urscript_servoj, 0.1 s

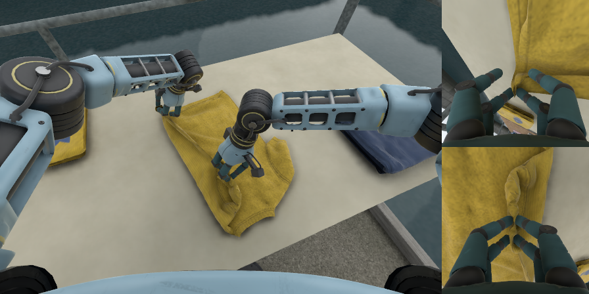R joints 84 31 -103 108 -90 64 136, 376 -15 61, -13 24 -96, -48 83 27, 0, tips 19 -10 130, 19 6 132, -19 2 130, -19 -14 130. L joints 88 9 -118 54 -105 78 -104, 624 192 57, 23 48 -85, -86 -31 -40, 40, tips 19 28 131, 19 -28 131, -19 -8 130, -19 9 130. Torso joints 695. Base. Head 0 57. Camera 125 0 581, 54 0 -84, 0 -100 0
servoj([1.4632, 0.5358, -1.7947, 1.8848, -1.5626, 1.1231, 2.3675]) # right
rq_move(255) # right
set_thumb([0.019, -0.010, 0.130]) # right
set_index([0.019, 0.006, 0.132]) # right
set_middle([-0.019, 0.002, 0.130]) # right
set_ring([-0.019, -0.014, 0.130]) # right
servoj([1.5399, 0.1579, -2.0618, 0.9435, -1.8358, 1.3646, -1.8104]) # left
rq_move(165) # left
set_thumb([0.019, 0.028, 0.131]) # left
set_index([0.019, -0.028, 0.131]) # left
set_middle([-0.019, -0.008, 0.130]) # left
set_ring([-0.019, 0.009, 0.130]) # left
set_torso([0.695])
set_base([0.000, 0.000, 0.0000])
set_head([-0.0008, 0.9988])

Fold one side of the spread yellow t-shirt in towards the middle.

servoj([1.4242, 0.5881, -1.7883, 1.8602, -1.5338, 1.0848, 2.2722]) # right
rq_move(254) # right
set_thumb([0.019, 0.012, 0.118]) # right
set_index([0.019, -0.026, 0.109]) # right
set_middle([-0.019, -0.026, 0.109]) # right
set_ring([-0.019, 0.015, 0.112]) # right
servoj([1.4227, -0.0957, -2.0915, 0.5347, -1.8422, 1.4056, -1.9717]) # left
rq_move(164) # left
set_middle([-0.019, 0.002, 0.125]) # left
set_ring([-0.019, -0.003, 0.124]) # left
set_base([0.000, 0.000, -0.0005])
